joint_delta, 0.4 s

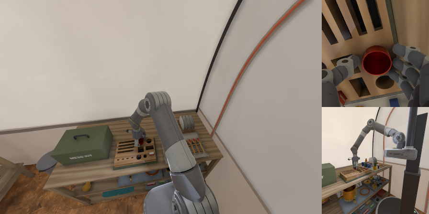R joints -6 54 16 95 -36 41 52, 610 168 79, 0 -3 -100, 90 -44 1, 67, tips 0 -45 176, 30 42 177, 0 46 178, -30 42 177. Torso joints 840. Base. Camera 22 134 959, 74 -21 -64, -27 -96 0

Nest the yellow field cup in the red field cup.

R513462509524507514485499t500499500i500501501m500498500r500501501 B500500500
